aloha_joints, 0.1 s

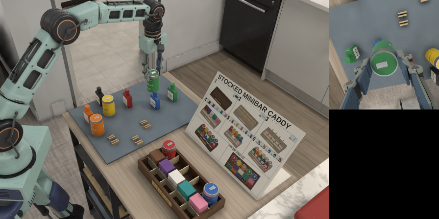R joints -50 43 -10 60 8 76 91, 466 441 1106, 0 1 -100, -77 -64 -1, 49. Torso joints 418. Base. Camera 541 -671 1909, -1 74 -67, 100 4 2
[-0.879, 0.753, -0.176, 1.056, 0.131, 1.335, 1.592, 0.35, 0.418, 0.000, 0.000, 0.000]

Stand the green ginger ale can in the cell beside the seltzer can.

[-0.808, 0.695, -0.187, 1.164, 0.125, 1.291, 1.510, 0.29, 0.418, 0.000, 0.000, 0.000]
